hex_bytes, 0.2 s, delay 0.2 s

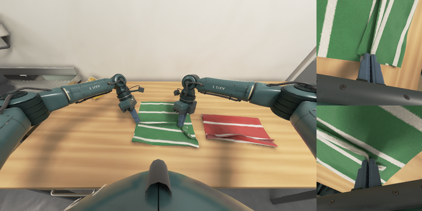R 112 438 337, -12 94 -32, 78 29 55, 3. L -108 440 362, 39 83 -41, -1 -44 -90, 2. Base. Head 0 43. Camera 1284, 0 68 73, 100 0 0

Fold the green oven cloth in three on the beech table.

7AE7927637EA81277DFC38398A876A83F803821FFF800800800800800
